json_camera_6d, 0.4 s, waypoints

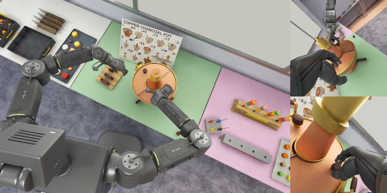R 119 -28 1083, 0 26 96, 61 -76 21, 26, tips 12 20 105, 20 59 105, 5 59 105, -8 35 48, -19 34 43. L -148 -145 1039, 9 29 95, -95 -26 17, 37, tips 13 -15 104, 20 -64 105, 6 -65 105, -8 -33 55, -18 -33 50. Base. Camera 1228, 0 -26 -96
{"right": {"position": [0.119, -0.028, 1.083], "rotation": [-0.790, -0.590, 0.165, 0.613, -0.763, 0.205], "gripper": 0.026, "thumb": [0.012, 0.020, 0.105], "index": [0.020, 0.059, 0.105], "middle": [0.005, 0.059, 0.105], "ring": [-0.008, 0.035, 0.048], "little": [-0.019, 0.034, 0.043]}, "left": {"position": [-0.148, -0.145, 1.039], "rotation": [-0.298, 0.921, -0.249, -0.950, -0.263, 0.167], "gripper": 0.037, "thumb": [0.013, -0.015, 0.104], "index": [0.020, -0.064, 0.105], "middle": [0.006, -0.065, 0.105], "ring": [-0.008, -0.033, 0.055], "little": [-0.018, -0.033, 0.050]}, "base": [0.000, 0.000, 0.000]}

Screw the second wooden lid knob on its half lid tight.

{"right": {"position": [0.120, -0.027, 1.083], "rotation": [-0.985, 0.166, -0.042, -0.171, -0.950, 0.262], "gripper": 0.031, "thumb": [0.012, 0.018, 0.105], "index": [0.020, 0.060, 0.105], "middle": [0.006, 0.060, 0.105], "ring": [-0.008, 0.034, 0.051], "little": [-0.018, 0.033, 0.046]}, "left": {"position": [-0.148, -0.144, 1.039], "rotation": [-0.298, 0.922, -0.248, -0.950, -0.263, 0.167], "gripper": 0.037, "thumb": [0.013, -0.014, 0.104], "index": [0.020, -0.064, 0.105], "middle": [0.006, -0.065, 0.105], "ring": [-0.008, -0.033, 0.055], "little": [-0.018, -0.033, 0.050]}, "base": [0.000, 0.000, 0.000]}
